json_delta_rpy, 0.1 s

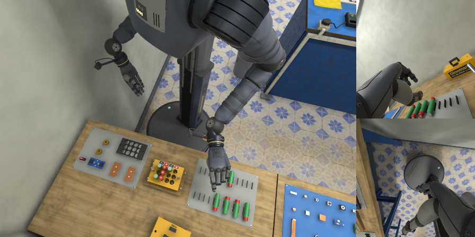R 175 -112 71, 9 92 -37, -8 -36 -93, 96, tips 15 -12 123, 21 106 124, 4 106 125, -13 107 122, -28 104 102. L 278 423 110, 55 53 -65, -50 -41 -76, 14, tips 15 -26 124, 15 -68 126, 7 -44 74, -10 -40 66, -22 -39 60. Base. Camera 424 392 847, -31 -30 -90, -68 73 -1

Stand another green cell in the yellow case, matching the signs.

{"left": {"position": {"x": -4.5, "y": 10.7, "z": -1.5}, "rotation": {"roll": -4.6, "pitch": -2.5, "yaw": 3.9}}}
